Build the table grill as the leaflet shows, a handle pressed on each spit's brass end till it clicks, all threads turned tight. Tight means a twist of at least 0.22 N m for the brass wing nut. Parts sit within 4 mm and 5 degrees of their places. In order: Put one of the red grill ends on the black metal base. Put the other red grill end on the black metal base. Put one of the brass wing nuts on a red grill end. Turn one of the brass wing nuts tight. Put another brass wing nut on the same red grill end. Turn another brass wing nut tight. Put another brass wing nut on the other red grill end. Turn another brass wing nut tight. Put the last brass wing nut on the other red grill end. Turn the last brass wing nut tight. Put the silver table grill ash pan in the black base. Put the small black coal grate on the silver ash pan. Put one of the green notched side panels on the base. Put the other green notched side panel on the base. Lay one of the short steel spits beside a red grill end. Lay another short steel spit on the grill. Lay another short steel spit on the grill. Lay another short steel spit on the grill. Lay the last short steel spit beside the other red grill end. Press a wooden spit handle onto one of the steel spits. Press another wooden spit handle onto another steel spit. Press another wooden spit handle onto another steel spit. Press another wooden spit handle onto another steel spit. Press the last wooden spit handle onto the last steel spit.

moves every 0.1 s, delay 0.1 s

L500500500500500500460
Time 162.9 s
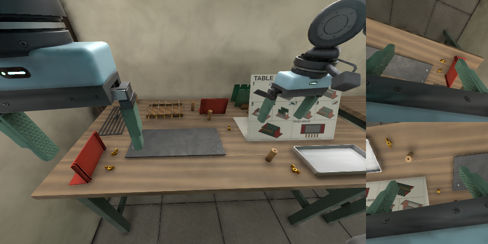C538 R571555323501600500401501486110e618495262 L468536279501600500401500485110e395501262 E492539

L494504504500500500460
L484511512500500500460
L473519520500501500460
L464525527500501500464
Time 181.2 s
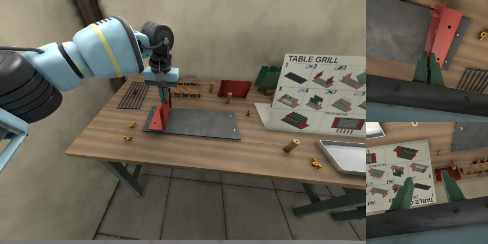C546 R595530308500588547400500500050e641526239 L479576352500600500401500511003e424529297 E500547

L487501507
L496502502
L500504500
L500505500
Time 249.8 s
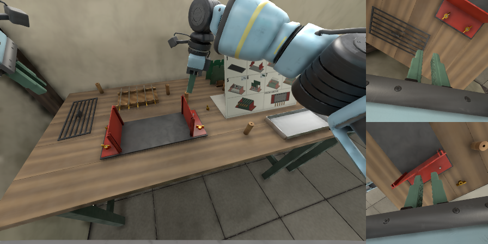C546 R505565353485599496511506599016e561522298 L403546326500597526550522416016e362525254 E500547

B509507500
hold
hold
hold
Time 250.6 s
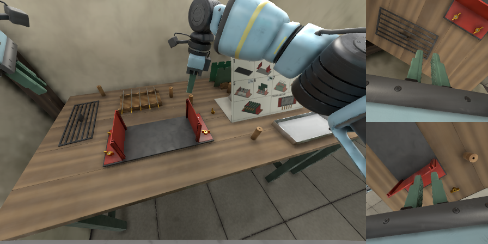C546 R505565353485599496511506599016e562522297 L403545326500597526550522416016e363525253 E500547

R500497491501489500514
R499495482501477500500
R499492474501467500500
R499491468502460501500
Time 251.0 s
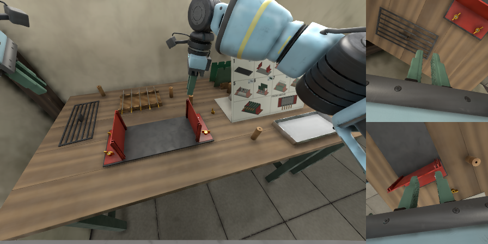C546 R504563348486599494488505599030e566522296 L403545326500597526550522416016e363525253 E500547

R500490465502456501500e517496497
R500490465501455501500e512494497
R499489465501456501500e510495497
R500489466501455502500e509497498
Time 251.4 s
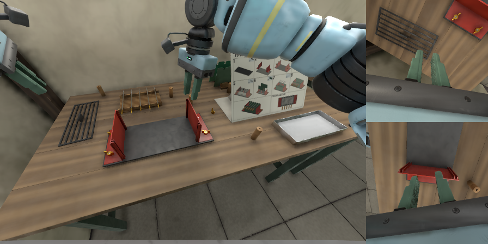C546 R504559333491599489430502571030e572520296 L403545326500597526550522416016e363525253 E500547

R503491470501455502500
R507492474500455502500e508494497
R512493481500456501500e509489495
R518494488500455502500e511486494
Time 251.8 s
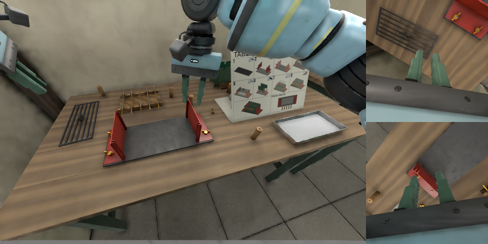C546 R506555321497599485401499512030e576517294 L403546326500597526550522416016e363525253 E500547

R524497497499455502500e513486493
R529499504499455502500e515489493
R530502509499455501500e513493494
R529506513499455501500e511497496
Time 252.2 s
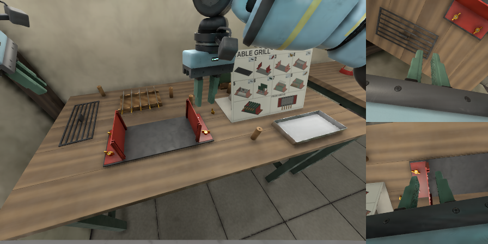C546 R517554320505599485415496447030e582513291 L403546326500597526550522416016e363525254 E500547

R524509517499455501500e507498497
R519513519499455501500e503502500
R515518522499455501500e499509504
R511521524499454500500e497514506
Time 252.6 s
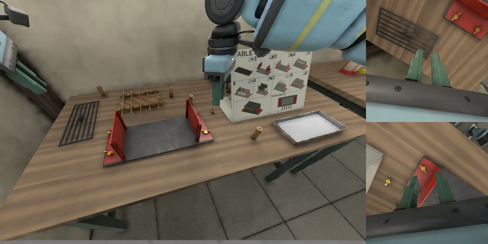C546 R527559328513599489466494406030e584514291 L403545326500597526550522416016e363525254 E500547

R508524525499455500500e495516507
R507524526499455499500e494514506
R506525527499455499500e495514505
R505524527499455499500e495514505
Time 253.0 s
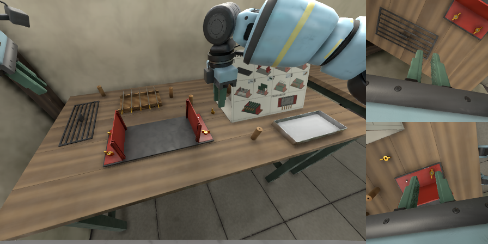C546 R531569339519598496532490406030e582521294 L403545326500597526550522416016e363525253 E500547

R506525527499454499500e498514504
R506525527500454499500e499513504
R505524527501455498500e502514502
R505524526501456498500
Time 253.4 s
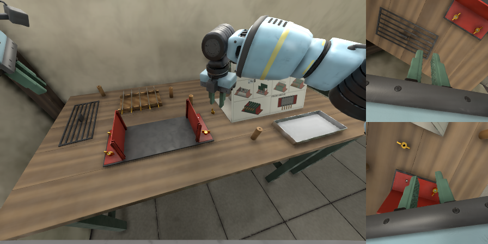C546 R533579351519598508584488447030e581527295 L403545326500597526550522416016e363525253 E500547

R504523526500456498500
R504522524501459498500
R503518519501467499500
R502512514501477499500
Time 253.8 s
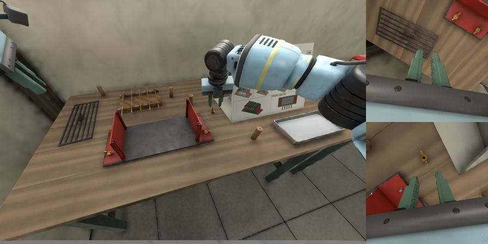C546 R535589361514597518599485506030e582533296 L403545326500597526550522416016e363525253 E500547

R501506507501488500500
R500502502500496500500
hold
hold
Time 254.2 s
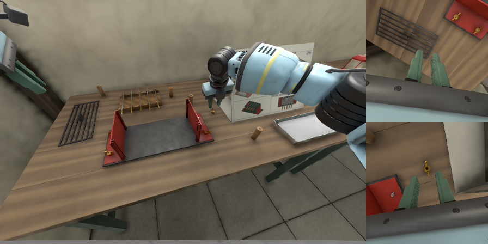C546 R535592364511597520596484521030e582535296 L403545326500597526550522416016e363525253 E500547

hold
hold
R500500499
hold
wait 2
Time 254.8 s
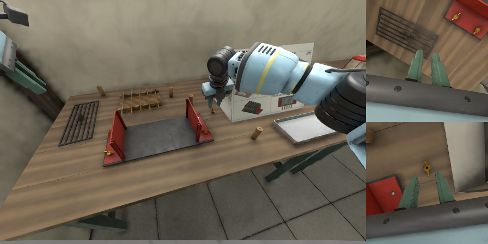C546 R535592363511597520597484521030e582535296 L403545326500597526550522416016e363525253 E500547

R502510503500502500481
R503521505500504500500
R503524506500504500500
R502520505
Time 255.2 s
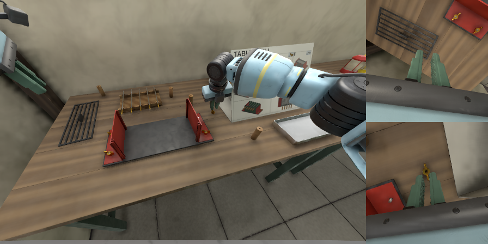C546 R536598365512597520597484517011e581539297 L403545326500597526550522416016e363525253 E500547

R501513503
R501507501
hold
hold
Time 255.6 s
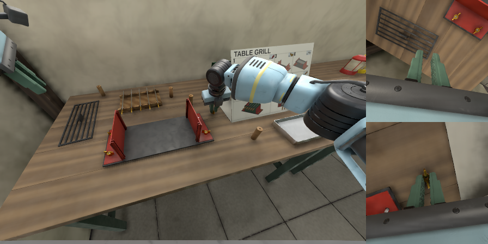C546 R536602366512597520597484517011e580541297 L403545326500597526550522416016e363525254 E500547

R500501500500500500489
hold
hold
hold
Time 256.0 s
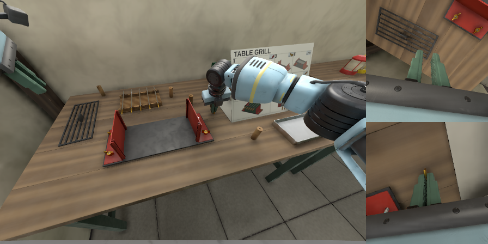C546 R536602366512597520597484517003e580541297 L403545326500597526550522416016e363525254 E500547

hold
hold
R500487499500501500500e500490500
R499473498500504500500e500483499
R498464493500519501500e496480500
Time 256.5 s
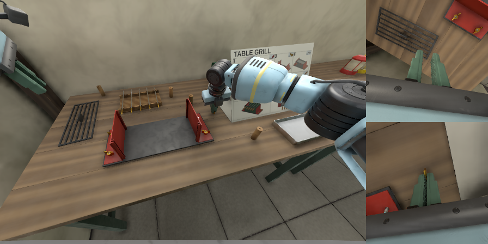C546 R536598366513597520598484515003e581537297 L403545326500597526550522416016e363525253 E500547

R496464486499535502500e491481501
R495462484499543502500e489480500 Le500498499
R496463483499545501500e489482500
R496463482500546501500e490483499
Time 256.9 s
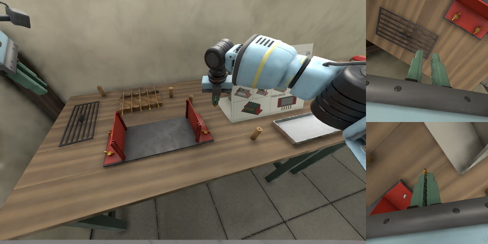C546 R535583360518598511593487465003e577529297 L403546326500597525550522416016e363524253 E500547

R495461482501546501500e491482498
R494463482501546502500e492483498
R493463483501546503500e495480495
R493462483503546505500e501477494
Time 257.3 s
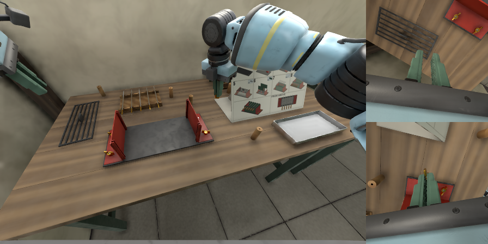C546 R533566352519598500549490413003e574521295 L403546326500597526550522416016e363524253 E500547

R493463484504545506500e507474490
R493462484504546507500
R492463484503547507500
R489470481500546506500
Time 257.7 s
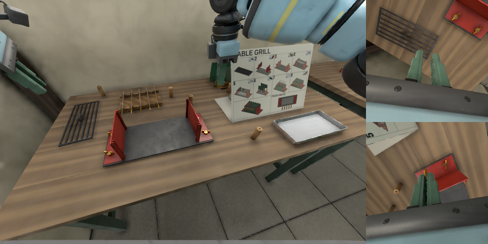C546 R529550345509600497484498401003e577511292 L403545326500597526550522416016e363524253 E500547

R485477479497547504500e501486494
R482493480495546501500e497491497
R482509484493546498500e495500501
R488525494492546496500e495508504
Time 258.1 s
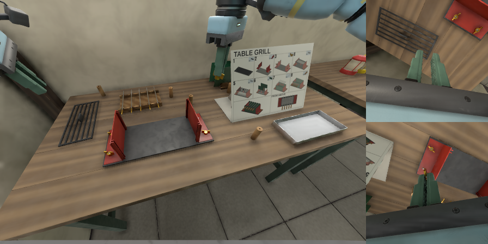C546 R523543337500600490424494435003e577508291 L403545326500597526550522416016e363524253 E500547

R495535504493545495500e496513506
R498540509496546496500e502515506
R498540510499546498500e508515505
R498539511500546499500e511515503
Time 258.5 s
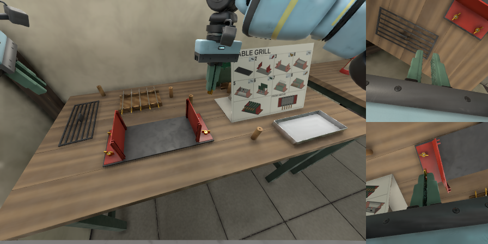C546 R520558338497599483400497498003e577514293 L403545326500597526550522416016e363524253 E500547

R498540511499546499500e509518504
R497539511499546498500
R497540511499546498500
R498538511499544499500
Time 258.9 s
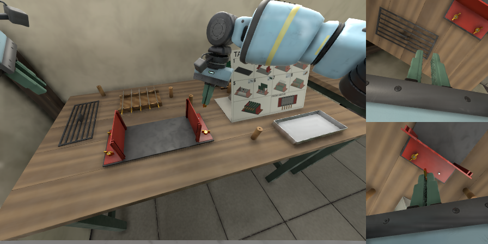C546 R519575343489599488422499562003e580521294 L403545326500597526550522416016e363524253 E500547

R499536510498542500500e504512502
R499529508499534500500e501507502
R499520506499524499500
R499510503500512499500
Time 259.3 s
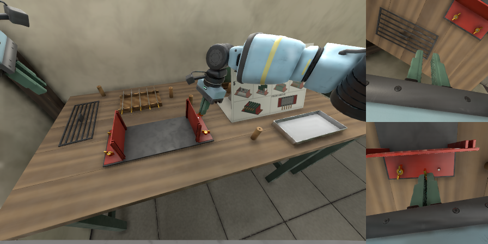C546 R518590347485599494467501594003e581526295 L403545326500597526550522416016e363524253 E500547

R499502501500504500500
hold
hold
R498505506
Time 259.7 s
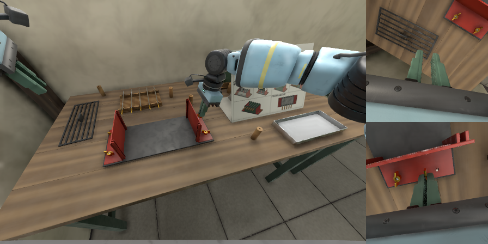C546 R518591347485599495474501596003e581526295 L403545326500597526550522416016e363524253 E500547

R495510512501499500500
R495512512
R497510508
R499509504
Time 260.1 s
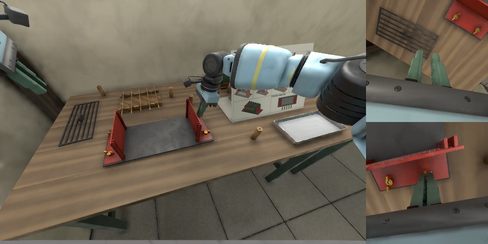C546 R517595351485599495473501596003e576530297 L403545326500597526550522416016e363524253 E500547

R499509501
R500506500
R500502500
R500500499500500501500
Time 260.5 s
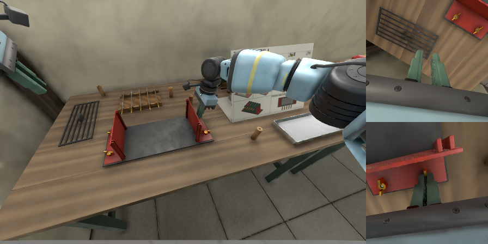C546 R516598352485599496473500596003e576531297 L403545326500597526550522416016e363524253 E500547

hold
hold
R500500499499500501510
R500500499499500501509
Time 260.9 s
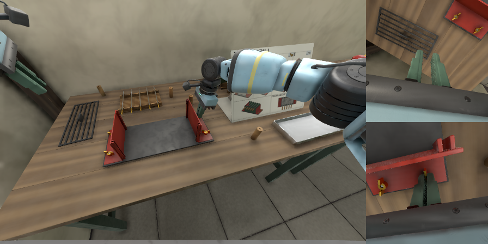C546 R516598352485599496473500596003e576531297 L403545326500597526550522416016e363524253 E500547

hold
hold
R500499501
R500492501
